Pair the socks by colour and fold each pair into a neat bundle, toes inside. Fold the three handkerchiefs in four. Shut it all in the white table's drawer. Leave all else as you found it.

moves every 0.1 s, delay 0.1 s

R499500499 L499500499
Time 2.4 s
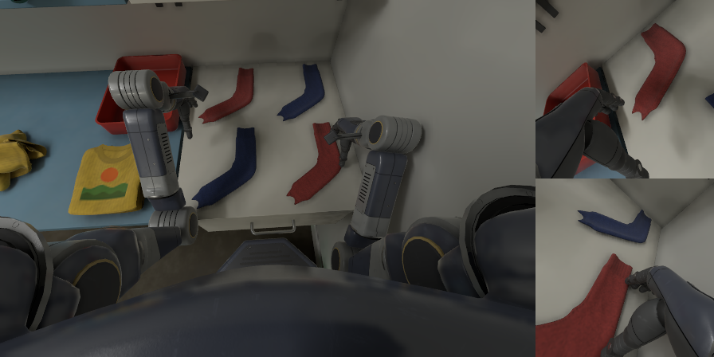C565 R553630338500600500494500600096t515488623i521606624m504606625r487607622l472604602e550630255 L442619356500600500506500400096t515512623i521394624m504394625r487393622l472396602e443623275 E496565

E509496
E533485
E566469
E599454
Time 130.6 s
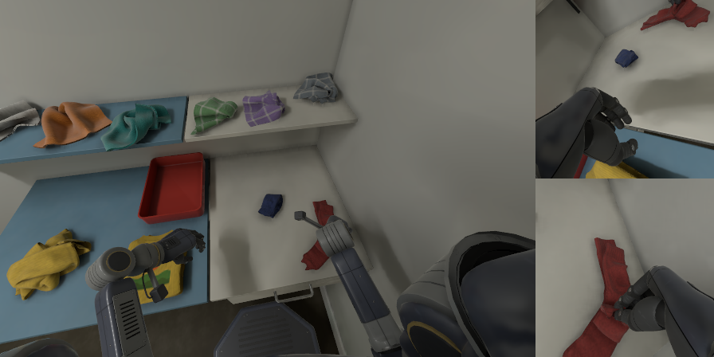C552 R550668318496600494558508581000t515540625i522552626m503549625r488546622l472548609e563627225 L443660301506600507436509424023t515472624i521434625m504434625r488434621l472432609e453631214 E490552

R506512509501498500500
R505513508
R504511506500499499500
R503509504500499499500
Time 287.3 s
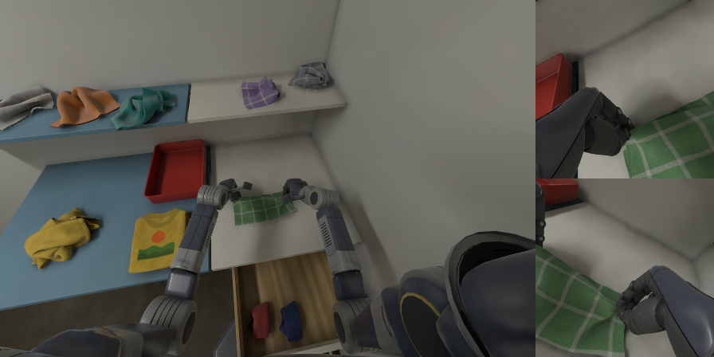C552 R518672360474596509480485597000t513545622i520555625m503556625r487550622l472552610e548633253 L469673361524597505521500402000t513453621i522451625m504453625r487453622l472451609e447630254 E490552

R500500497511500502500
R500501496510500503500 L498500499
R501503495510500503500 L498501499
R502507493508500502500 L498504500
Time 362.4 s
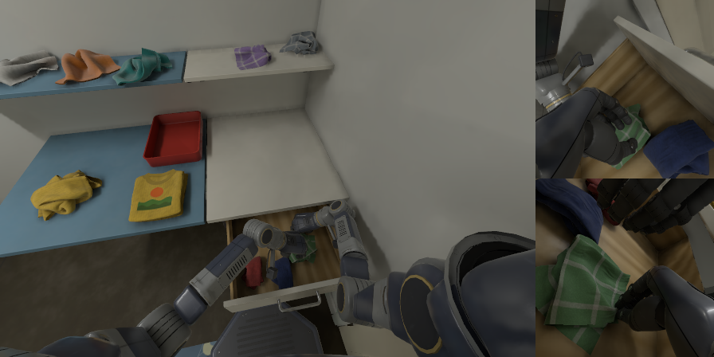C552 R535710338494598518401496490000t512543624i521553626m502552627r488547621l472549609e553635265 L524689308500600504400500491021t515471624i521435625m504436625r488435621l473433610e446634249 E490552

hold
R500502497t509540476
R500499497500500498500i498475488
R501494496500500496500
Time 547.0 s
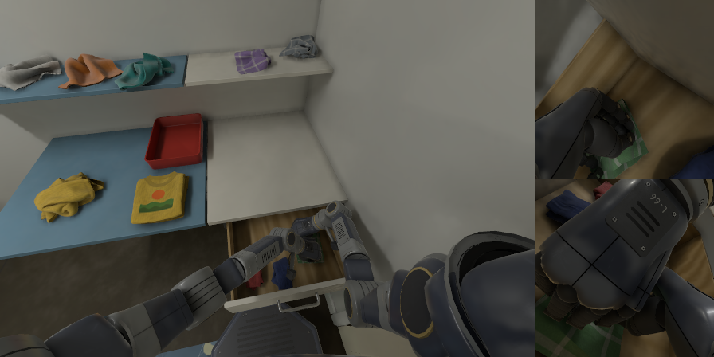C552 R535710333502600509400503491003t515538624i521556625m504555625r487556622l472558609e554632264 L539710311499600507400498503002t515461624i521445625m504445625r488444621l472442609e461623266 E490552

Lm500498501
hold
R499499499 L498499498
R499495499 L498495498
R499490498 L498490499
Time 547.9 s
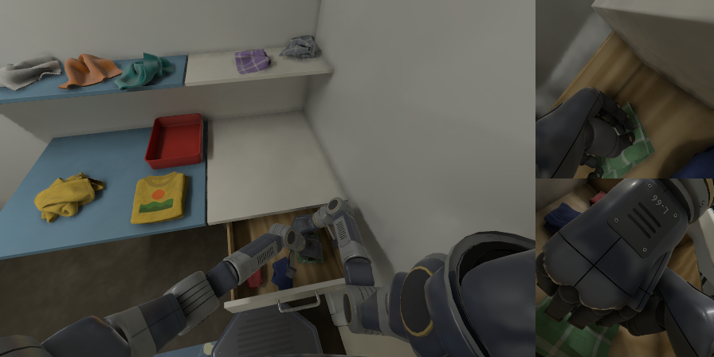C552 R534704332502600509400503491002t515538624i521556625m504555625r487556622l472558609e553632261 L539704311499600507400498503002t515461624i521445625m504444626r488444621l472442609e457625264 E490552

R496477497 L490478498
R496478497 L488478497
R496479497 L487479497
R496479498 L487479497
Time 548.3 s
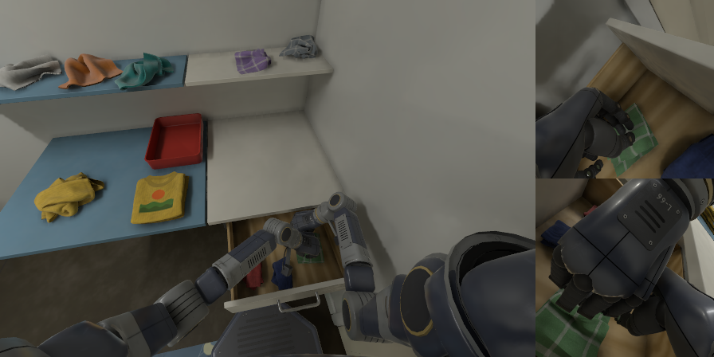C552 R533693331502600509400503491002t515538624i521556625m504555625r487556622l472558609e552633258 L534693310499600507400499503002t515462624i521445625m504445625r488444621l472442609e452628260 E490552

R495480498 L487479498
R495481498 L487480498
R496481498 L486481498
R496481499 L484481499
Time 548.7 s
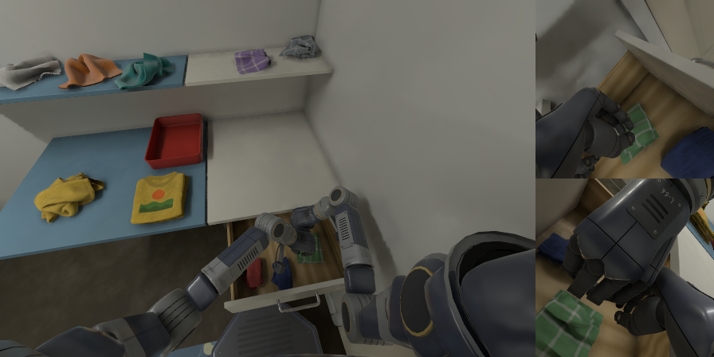C552 R531684331502600509400503491002t515538624i521556625m504555625r487556622l472558609e552633257 L528683310499600507400499503002t515462624i521445625m504445625r488444621l472442609e448630256 E490552

R496481498 L484481499
R496481498 L484482499
R496483499 L484484499
R496485499 L485486499
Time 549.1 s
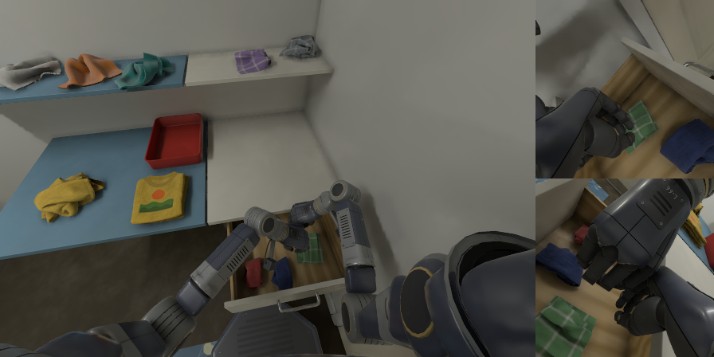C552 R530675330502600509400503491002t515538624i521556625m504555625r487556622l472558609e552633257 L522675310499600507400499503002t515461624i521445625m504445625r488444621l472442609e445631253 E490552

R496489499 L487488500
R497492499 L490492499
R499495499 L494496499
hold
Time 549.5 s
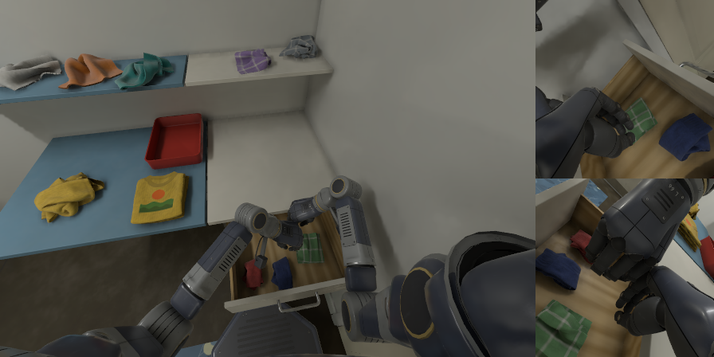C552 R529671330502600509400503491002t515538624i521556625m504555625r487556622l472558609e552633258 L517670310499600507400499503002t515461624i521445625m504445625r488444621l472442609e444631251 E490552

hold
R499501499
hold
hold
L499501499
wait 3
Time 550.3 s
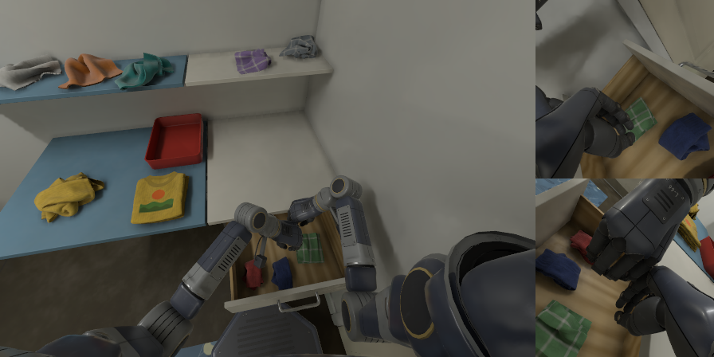C552 R529671330502600509400503491002t515538624i521556625m504555625r487556622l472558609e552633258 L517670310499600507400498503002t515461624i521445625m504445625r488444621l472442609e444631251 E490552

R499500498500503500500t500491500i500509500m500509500r500509500l500509500 L494495498500498499500t500509500i500491500m500491500r500491500l500491500
R499499498499506501500t500483500i500517500m500514500r500515500l498515500 L487490497500495499500t500518500i500483500m500486500r500485500l500484500
R500498498499508501500t500482500i500518500m500518500l500514500 L481485497499492498500t500519500i500482500m500482500l500484500
R500497498499510501500r500510500l501511500 L477482497499491497500r500489500l501489500
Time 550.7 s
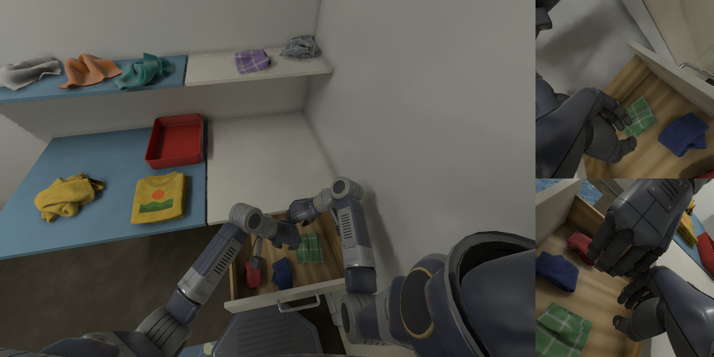C552 R529670330502600507400502497024t515528625i521567625m504566625r487567622l471568610e551633257 L513667309500600506400500498024t515473624i521433625m504434625r488434622l472431610e443632248 E490552

R501497498498511501500t500494500r500507500l501507500 L474480497499490497500r500493500l501494500
R501498497497512501500 L473479497498488497500
R501499498497513501500 L473480498498488497500
R501499498498513501500 L474481499498488497500
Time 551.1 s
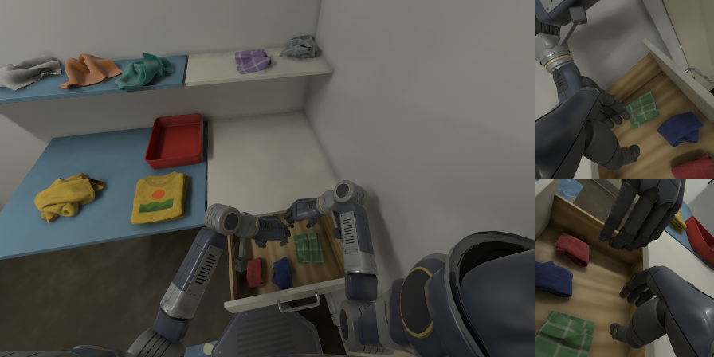C552 R529669329501600504401501515041t515519624i521575625m504575625r487575622l472577610e550633253 L502658308504600504402505481042t515482624i521425625m504425625r487425622l473423610e442633240 E490552

R501500497498513501500 L475483499499488496500
R501500497498513501500 L475484499499489497500
R502501497499514501500 L476486500500488498500
R502502497500515500500 L477488502501488498500
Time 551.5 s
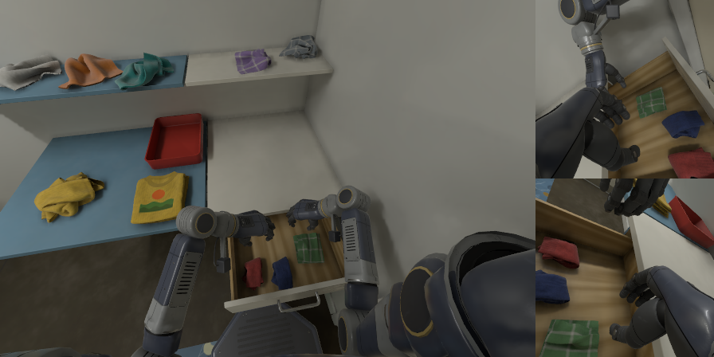C552 R530669328500600500406500535042t515518624i521575625m504575625r487576622l472577610e548633249 L491650309508600504407509463042t515482624i521425625m504425625r487425622l473423610e443633233 E490552

R502503496500515500500 L478488503501488498500
R502504496500515500500 L479489504501488499500
R502505496500515500500 L479490506501488499500
R503506496500515499500 L479491507501488499500
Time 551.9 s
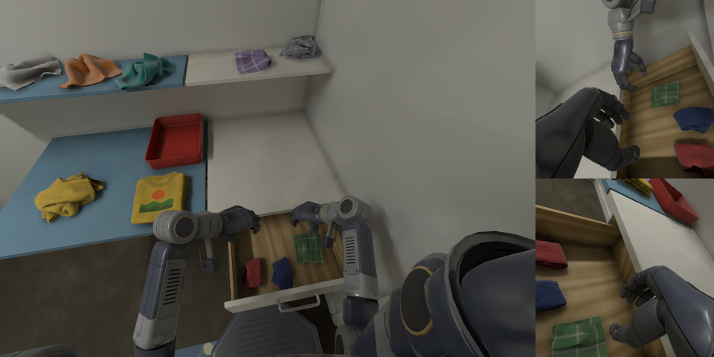C552 R531670327499600500417499556042t515518624i521575625m504575625r487576622l472577610e545633242 L482645311510599507416512447042t515482624i521425625m504425625r487425622l473423610e444633229 E490552

R503506497501515499500 L479491508501488499500
R503507497501515500500 L479490508501488498500
R503508496500515500500 L479490509502488498500
R502509496500515500500 L479490510502488499500
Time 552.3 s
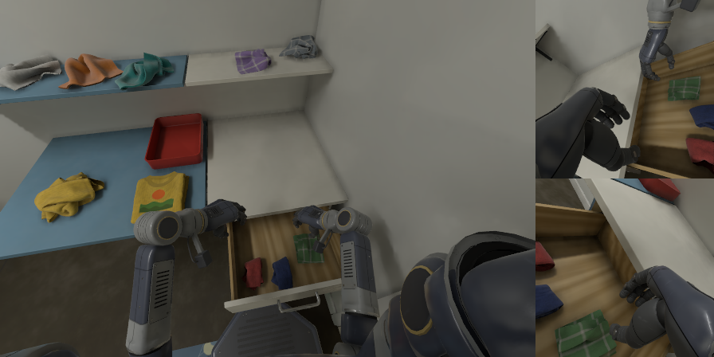C552 R533673326500600501430499571042t515518624i521575625m504575625r487576622l472577610e542631234 L474641314510599510426514434042t515482624i521425625m504425625r487425622l473423610e444633228 E490552

R502509497500515500500 L479489510502488499500
R503509497500515500500e489495489 L478488510502488498500
R503511496501515500500 L478487512503487497500
R503514496501515500500 L478486514505487498500
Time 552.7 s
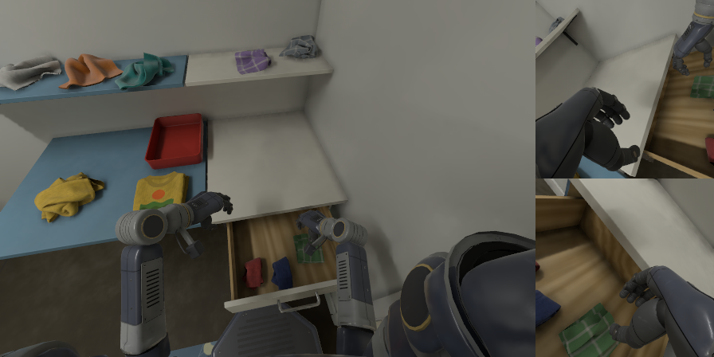C552 R535677325499600500449500586042t515518624i521575625m504575625r487576622l472577610e538629228 L465636319511598515440518422042t515482624i521425625m504425625r487425622l473423610e445633230 E490552

R503516497501515500500 L477485515506487498500
R503518497501515500500 L477484517506486497500
R503521497500515499500 L478484518506486497500
R503522497500515499500 L478484519506487498500
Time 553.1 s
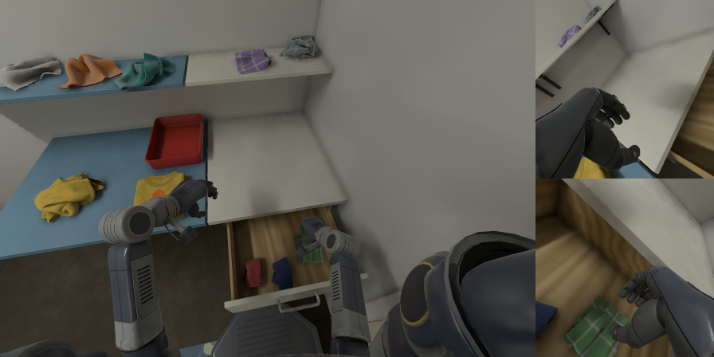C552 R537685324499600501473498596042t515518624i521575625m504575625r487576622l472577610e533626223 L454628328511596526461528412042t515482624i521425625m504425625r487425622l473423610e444633232 E490552

R502523497501514500500 L479484520506487498500
R500524498501512500500 L480484520506487498500
R499524498500507500500 L483486519505488498500
R499523499 L486488518505489499500
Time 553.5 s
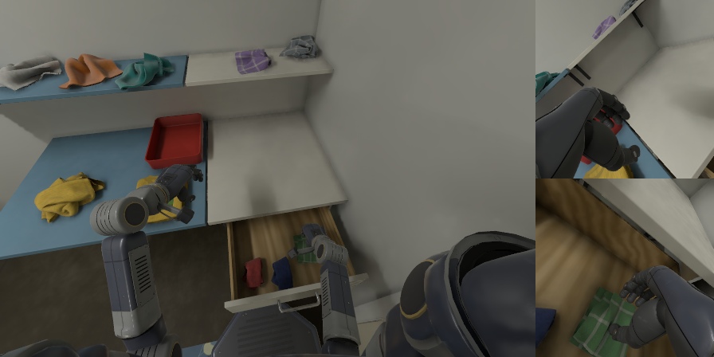C552 R538696323500600502492498600042t515518624i521575625m504575625r487576622l472577610e529625222 L446620338507593536480537409042t515482624i521425625m504425625r487425622l473423610e443633238 E490552

R500520499 L489491515505491500500
R500515499 L492493511504494500500
R499508499 L495496505
L498499501
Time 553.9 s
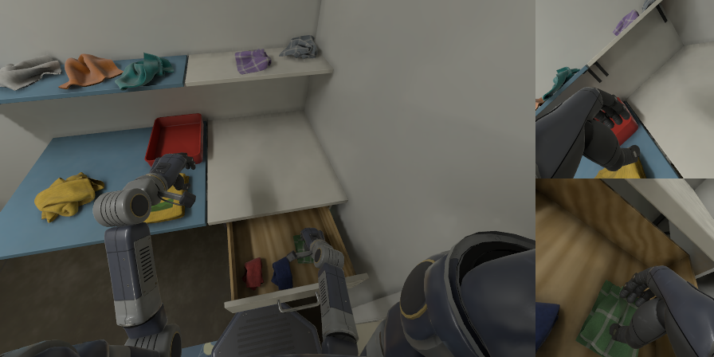C552 R538703323499600502493498600042t515518624i521575625m504575625r487576622l472577610e531626224 L441616345503591542491542410042t515482624i521425625m504425625r487425622l473423610e441633242 E490552

hold
hold
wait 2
R499502500
R499505500
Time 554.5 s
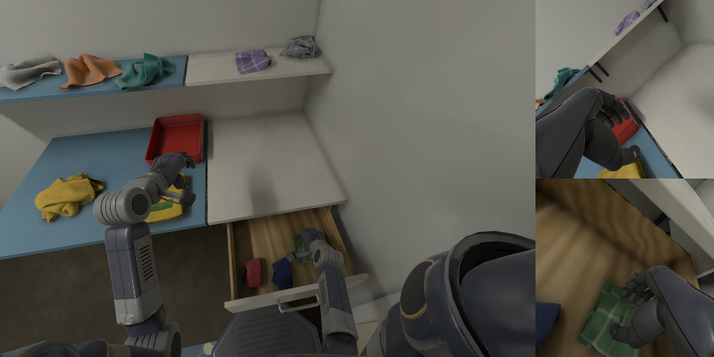C552 R538704323500600502493498600042t515518624i521575625m504575625r487576622l472577610e531626224 L441616345503591542491542410042t515482624i521425625m504425625r487425622l473423610e441633243 E490552

R499506500
R499507499
R499508499
R499508499
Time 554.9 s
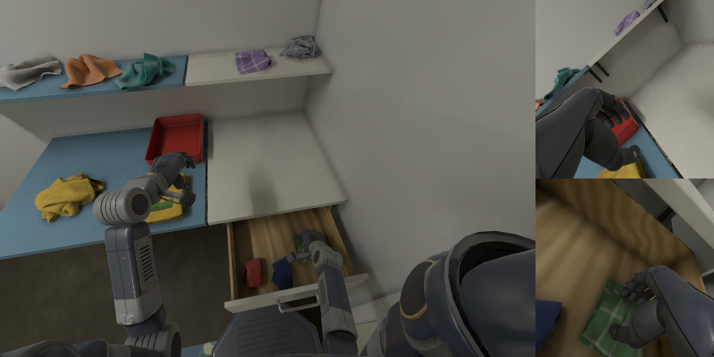C552 R538706323500600502493498600042t515518624i521575625m504575625r487576622l472577610e531626225 L441616345503591542491542410042t515482624i521425625m504425625r487425622l473423610e441633243 E490552

R497507500
R496507499
R496506499
R496504499
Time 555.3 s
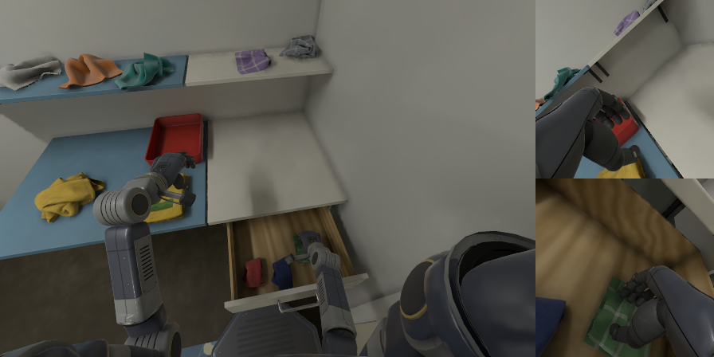C552 R537710322500600502493498600042t515518624i521575625m504575625r487576622l472577610e532627226 L441616345503591542491542410042t515482624i521425625m504425625r487425622l473423610e441633243 E490552

R498502499
hold
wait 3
R498502500
hold
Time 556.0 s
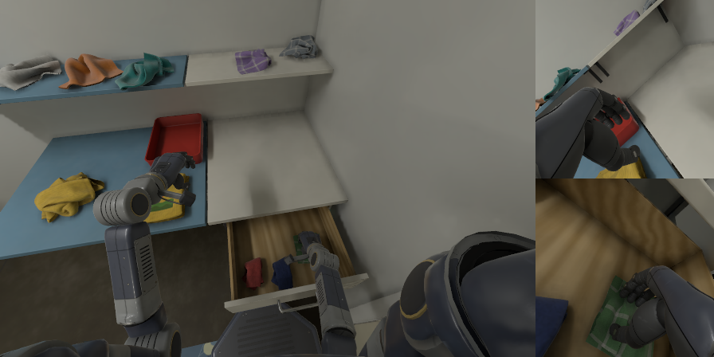C552 R536711322500600502493498600042t515518624i521575625m504575625r487576622l472577610e532627226 L441616345503591542491542410042t515482624i521425625m504425625r487425622l473423610e441633243 E490552

R499503499
R499503499
R499503499m500501501
hold
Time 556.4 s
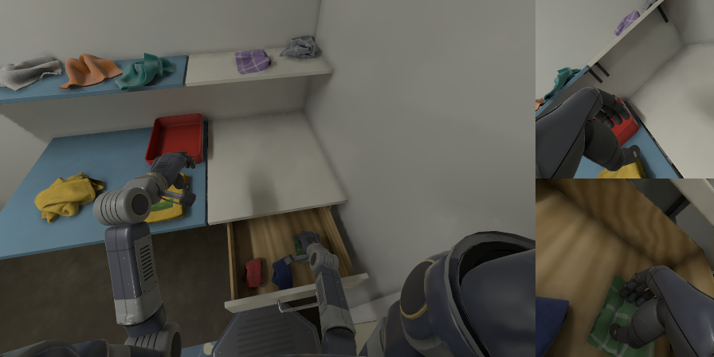C552 R536711323500600502493498600042t515518624i521575625m504575625r487576622l472577610e532627226 L441616345503591542491543410042t515482624i521425625m504425625r487425622l473423610e441633243 E490552

L499501499
R499502499
hold
Rt501500500
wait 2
R498502501m499501500
R497503505
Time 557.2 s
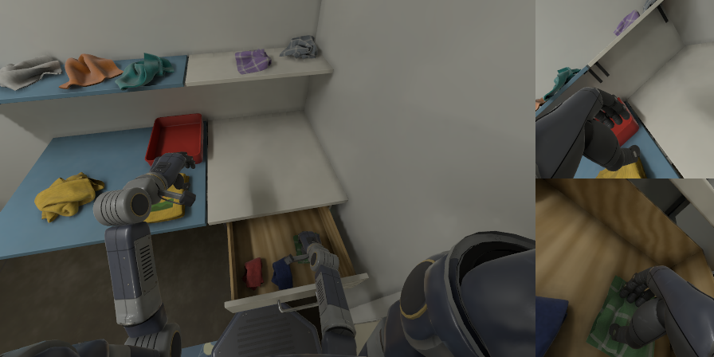C552 R536711323500600502493498600042t515518624i521575625m504575625r487576622l472577610e532627226 L441616345503591542491542410042t515482624i521425625m504425625r487425622l473423610e441633243 E490552

R496502509t500501500
R496502512501499500500m500502501
R495502514
R493502514500499500500
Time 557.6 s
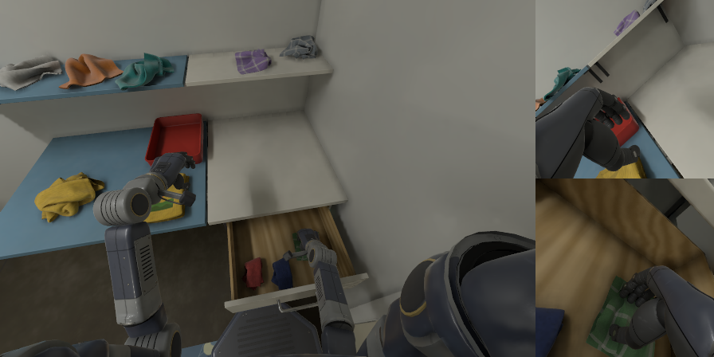C552 R535711327500600502492498600043t515517624i521575625m503575625r487576622l472577610e534628229 L441616345503591542491542410042t515482624i521425625m504425625r487425622l473423610e441633243 E490552

R492502514500499500500t501502500
R491501513500498500500
R489502512500498500500t501503500
R487502512501498500500
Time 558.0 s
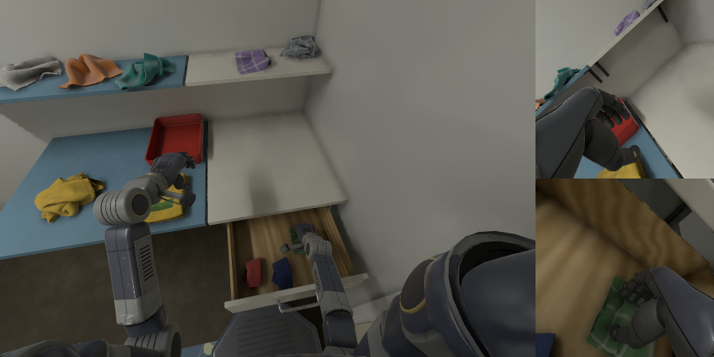C552 R533711333500600502490498599042t515518624i521575625m504575625r487576622l472577610e537630234 L441616345503591542491542410042t515482624i521425625m504425625r487425622l473423610e441633243 E490552

R485501510500498500500m501502500
R483502508500497500500
R483502506
R483502503500498500500t501500500
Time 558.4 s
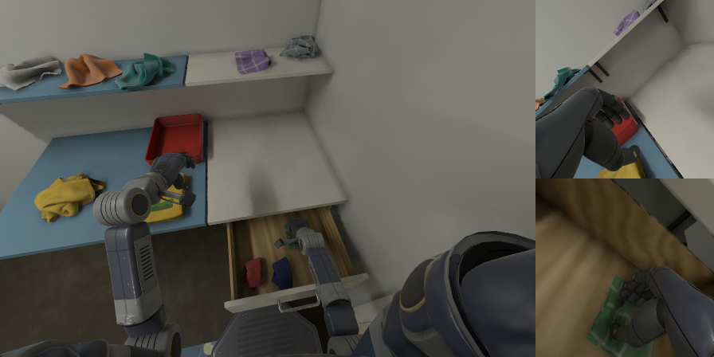C552 R527711337500600502487498599041t515520624i521575625m504576625r487576622l472577610e542632239 L441616345503591542491542410042t515482624i521425625m504425625r487425622l473423610e441633243 E490552

R482502501500498500500
R482502499
R482502498500499500500
R483503498t501499500m500500501
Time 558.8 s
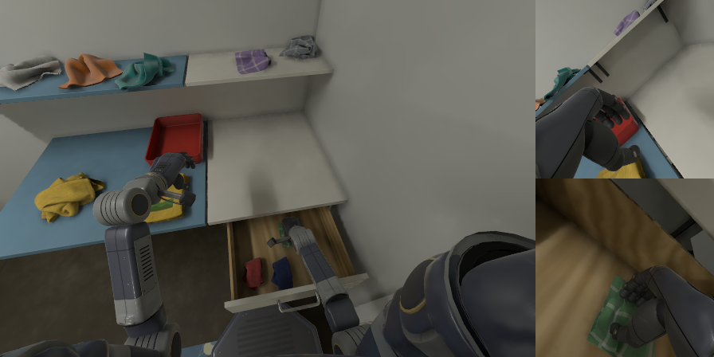C552 R521711338500600502484498599041t515520624i521575625m504576625r487576622l472577610e545633242 L441616345503591542491542410042t515482624i521425625m504425625r487425622l473423610e441633243 E490552

R485503498
R487503497
R491503497500499500500t502499500
hold
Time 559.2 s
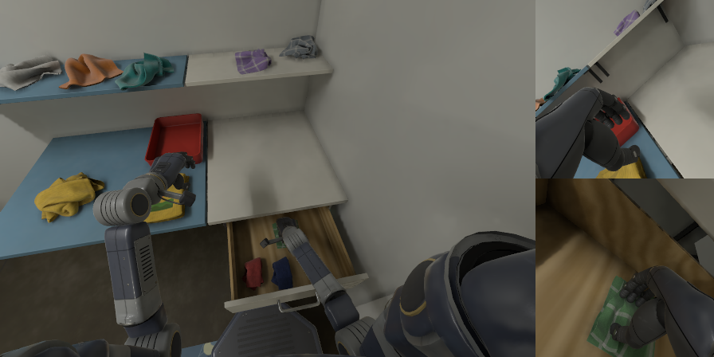C552 R514711338500600502484498599041t514519624i521575625m504576626r487576622l472577610e548633244 L441616345503591542491542410042t515482624i521425625m504425625r487425622l473423610e441633243 E490552

Ri500500501m499500500
Rt502499501
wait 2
R496503498
R492502498t502498500m501500500
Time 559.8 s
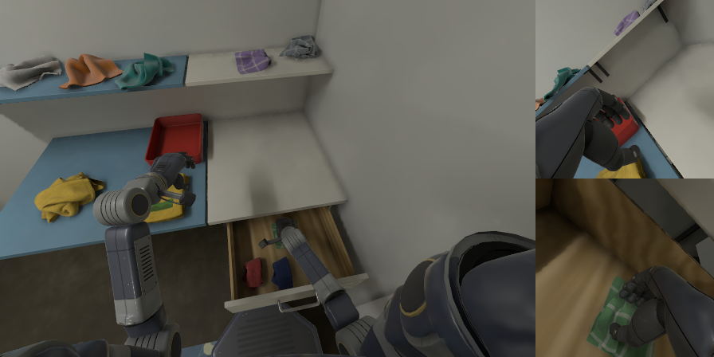C552 R513711338500600502483498599041t515519625i521575626m503575625r487576622l472577610e548633244 L441616345503591542491542410042t515482624i521425625m504425625r487425622l473423610e441633243 E490552

R488502497i500500499
R485503496
R482502495t501499500
R480502495
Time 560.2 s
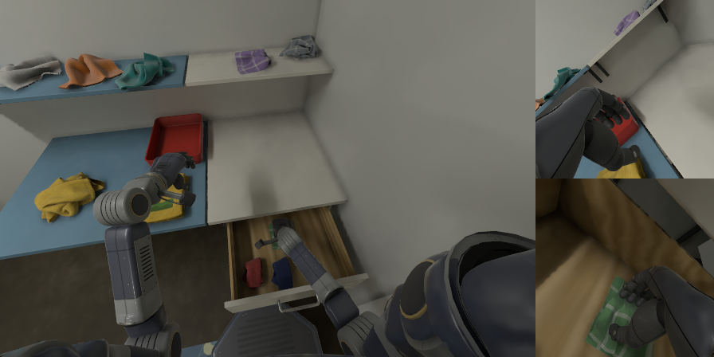C552 R509711337500600502483498598042t515518624i521575625m504575625r487576622l472577610e550633246 L441616345503591542491542410042t515482624i521425625m504425625r487425622l473423610e441633243 E490552

R479503496t501500500
R479503496
R479502495500500501500
R478502495
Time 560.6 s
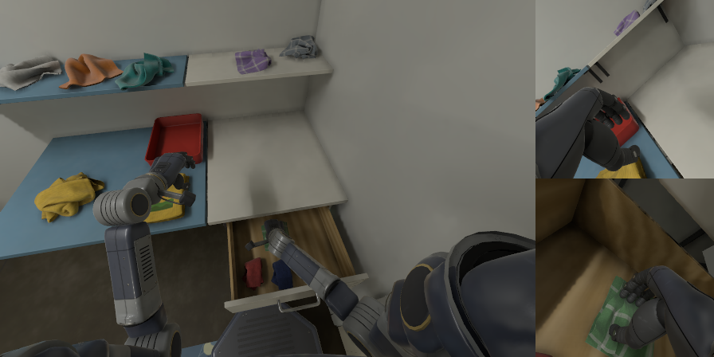C552 R502711336500600502483498599043t515518624i521575625m504575625r487576622l472577610e554633254 L441616345503591542491542410042t515482624i521425625m504425625r487425622l473423610e441633243 E490552

R478502495
R479503495t501501500
R479502495
R479502495
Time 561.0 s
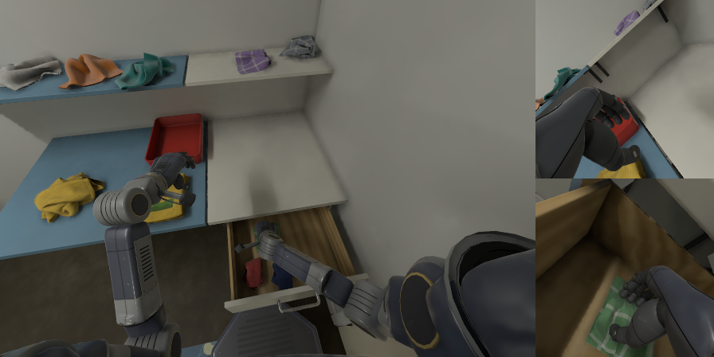C552 R492711334500600502483498598042t515518624i521575625m504575625r487576622l472577610e555632262 L441616345503591542491542410042t515482624i521425625m504425625r487425622l473423610e441633243 E490552

R478502495
R479502495m499501500
R480502495
R481502496t502500501
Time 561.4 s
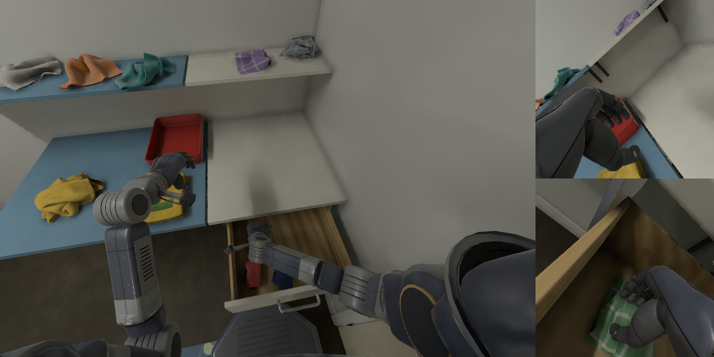C552 R485711332500600502483498598041t515519624i521575625m504575625r487576622l472577610e552631271 L441616345503591542491542410042t515482624i521425625m504425625r487425622l473423610e441633243 E490552

R484503497
R487503496
R491503496m501500500
R495503498
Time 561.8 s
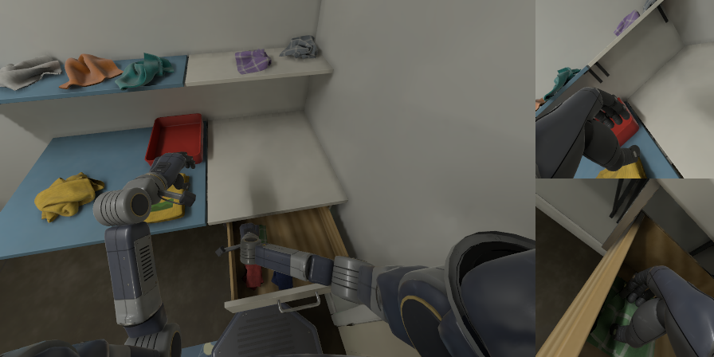C552 R477711331500600502483498598041t514519625i521575625m503576625r487576622l472577610e548629276 L441616345503591542491542410042t515482624i521425625m504425625r487425622l473423610e441633243 E490552

hold
Rt503499500
hold
R499499498
R499492498
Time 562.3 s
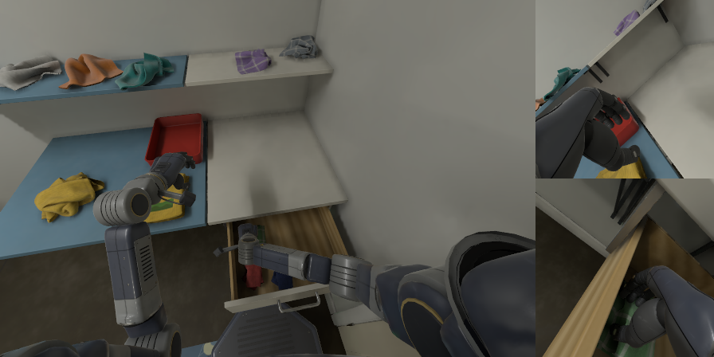C552 R476711331499600502483498598042t515519625i521575625m504575625r487576622l472577610e547629277 L441616345503591542491542410042t515482624i521425625m504425625r487425622l473423610e441633243 E490552

R502484495
R507480490t498500499
R512478485
R516476482501499500500
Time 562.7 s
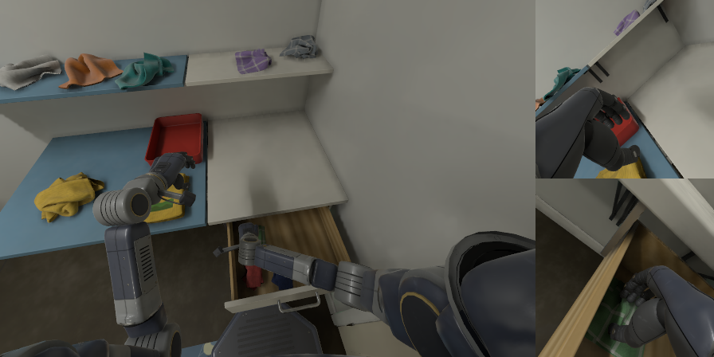C552 R478705329499600502483498599042t517518625i521575625m504575625r487576622l472577610e551631271 L442616345503591542491542410042t515482624i521425625m504425625r487425622l473423610e442633242 E490552

R517474482501498500500t499500500
R516472485501498500500
R516471488502498500500
R518472489502498500500
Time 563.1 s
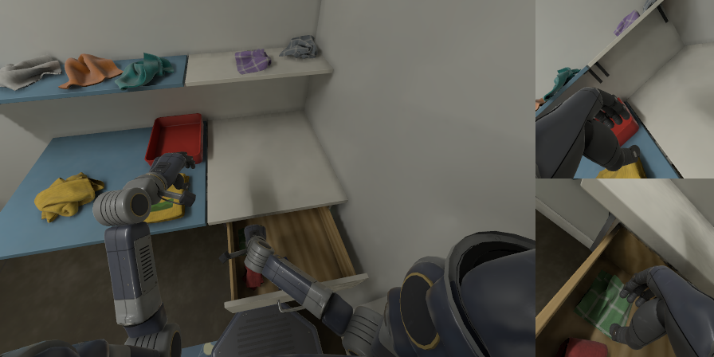C552 R485693321498600502481497598042t515518624i521575625m504575625r487576622l472577610e550633244 L441616345503591542491542410042t515482624i521425625m504425625r487425622l473423610e441633243 E490552

R520472492502498500500
R519472496502498500500
R517471500503497501500
R516470502503497502500
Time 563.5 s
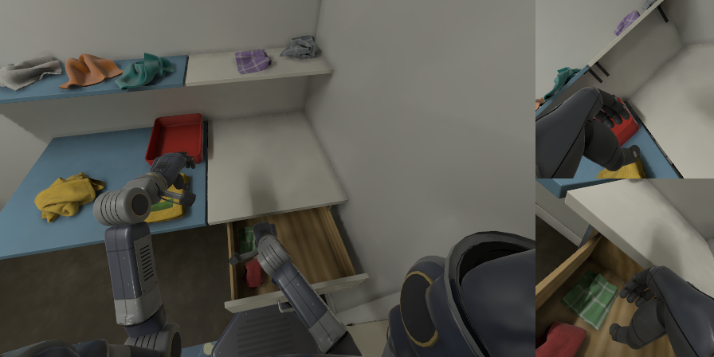C552 R493681319498600505478494597042t515518624i521575625m504575625r487576622l472577610e545629225 L441616345503591542491542410042t515482624i521425625m504425625r487425622l473423610e441633243 E490552

R516470503503497502500
R517470504504497502500
R517470506504496503500
R517470506504496503500
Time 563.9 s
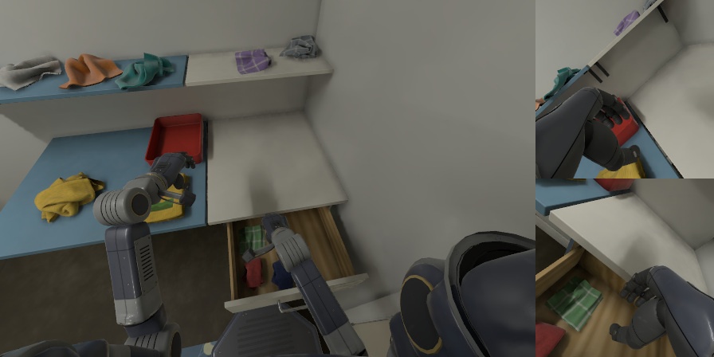C552 R502666320494599511474488596042t515518624i521575625m504575625r487576622l472577610e545626220 L441616345503591542491542410042t515482624i521425625m504425625r487425622l473423610e441633243 E490552

R517471507504497503500
R516473508504497503500
R516473510505498503500
R516474512506498503500
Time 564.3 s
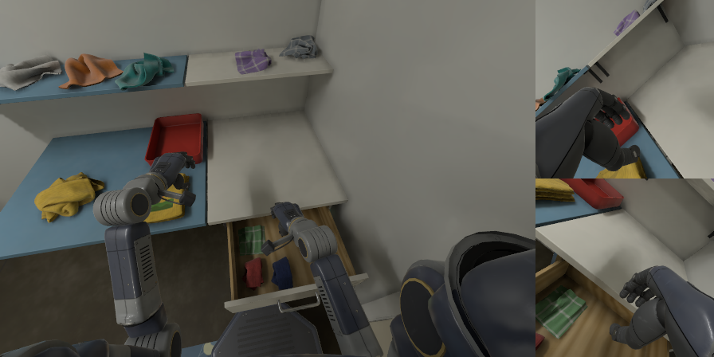C552 R510653324488598517469481593042t515518624i521575625m504575625r487576622l472577610e546626220 L441616345503591542491542410042t515482624i521425625m504425625r487425622l473423610e441633243 E490552

R516475516506497503500
R515475519506497503500
R514477520506498503500
R514479519505498503500
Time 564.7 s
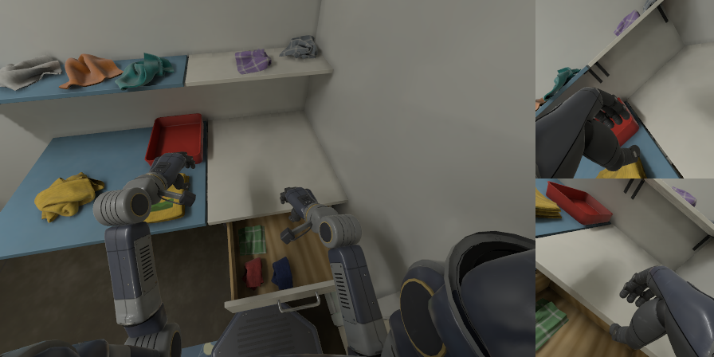C552 R517641332482595525467471590042t515518624i521575625m504575625r487576622l472577610e546628225 L441616345503591542491542410042t515482624i521425625m504425625r487425622l473423610e441633243 E490552

R512483517504498502500
R508487514504499502500
R505492509
R502497503501500500500
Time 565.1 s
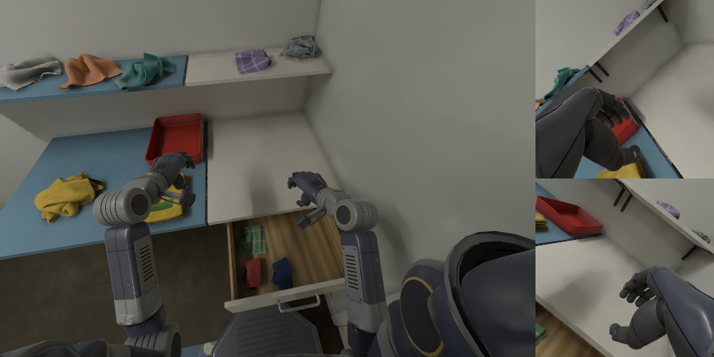C552 R522633340478593531465463586042t515518624i521575625m504575625r487576622l472577610e546631234 L441616345503591542491542410042t515482624i521425625m504425625r487425622l473423610e441633243 E490552

hold
R499500499
hold
B503500500
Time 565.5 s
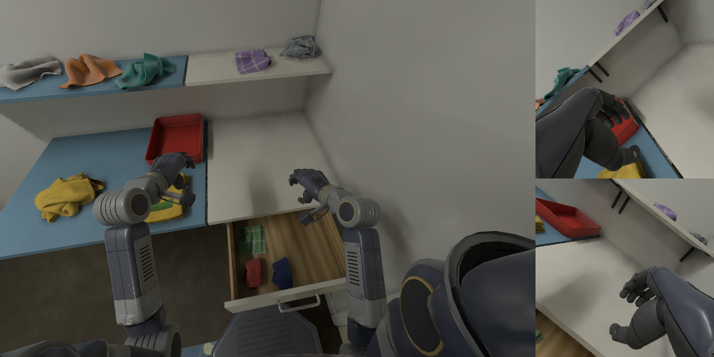C552 R523632341478592531465462586042t515518624i521575625m504575625r487576622l472577610e546631235 L441616345503591542491542410042t515482624i521425625m504425625r487425622l473423610e441633243 E490552

B513500500
B527500500
R498502502 B539500500
B548500500
